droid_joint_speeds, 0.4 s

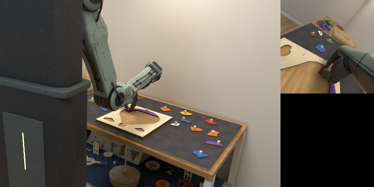R joints 11 18 87 38 -96 -73, 595 27 44, 0 2 -100, 36 93 2, 7, tips 19 38 148, 21 75 150, 9 53 79, -13 50 71. Torso joints 643. Base. Camera -655 -477 579, 89 32 -32, 36 -93 8

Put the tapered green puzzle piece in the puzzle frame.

[0.00, 0.01, 0.08, 0.01, -0.08, 0.06, 0.94, 0.002, -0.003, 0.000, 0.000, 0.000, 0.000, 0.000, -0.005, 0.010, 0.000, -0.003, 0.013, 0.000, 0.000, 0.000, 0.000]
